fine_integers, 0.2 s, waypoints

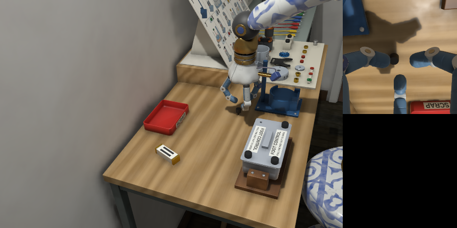R 436 -72 53, 1 0 -100, 56 83 1, 29, tips 0 -23 133, 20 11 133, -19 12 133. Base. Camera 235 748 638, 39 -71 -59, -90 -42 -10
43611,-7243,5307,9080,29941,80,2945,0,-2270,13258,1989,1132,13300,-1939,1158,13262,0,0,0

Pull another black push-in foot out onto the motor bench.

40275,-4760,7487,10916,29395,145,2956,0,-2215,13254,2004,1130,13293,-1919,1191,13255,-3,8,1
